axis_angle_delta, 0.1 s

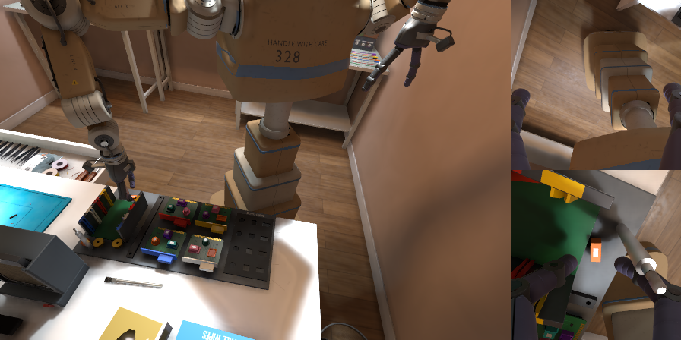R 122 -565 54, 0 1 -100, -98 21 0, 36, tips 0 -26 146, 0 26 147. L 281 144 438, 0 0 -100, 0 -100 0, 126, tips 0 75 146, 0 -74 147. Base. Camera 682 -431 689, -61 33 -72, 37 92 11

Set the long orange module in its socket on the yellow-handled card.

right position: 0.0 -0.1 -1.7; rotation: -0.19 0.70 0.68 0.7; gripper: 2.6; thumb: 0.0 0.5 0.0; index: 0.0 -0.5 0.0
left position: 0.0 0.0 0.0; rotation: 0.81 -0.59 -0.04 0.1
base: 0.0 0.0 0.0
